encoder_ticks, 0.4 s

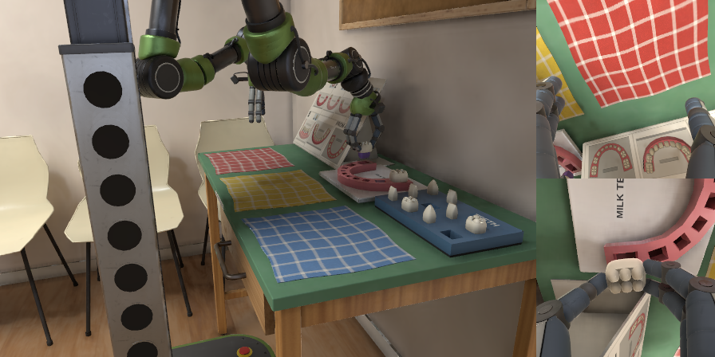R joints -42 22 71 -25 -62 -139, 537 137 870, 0 0 -100, -99 -12 0, 33, tips 0 -26 145, 12 26 146, -12 24 146. L joints 31 -24 133 -22 -75 -147, 299 400 939, 0 0 -100, 42 91 0, 126, tips 0 75 145, 12 -74 147, -12 -74 147. Torso joints 703. Base. Camera -52 -913 1147, 26 92 -30, 96 -28 -4
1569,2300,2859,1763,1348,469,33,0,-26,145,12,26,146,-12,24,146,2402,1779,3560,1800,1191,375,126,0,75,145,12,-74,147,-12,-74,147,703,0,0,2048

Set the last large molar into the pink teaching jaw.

1569,2302,2820,1754,1381,487,18,0,-5,138,12,8,140,-12,6,140,2402,1779,3560,1800,1191,375,126,0,75,145,12,-74,147,-12,-74,147,703,0,0,2048
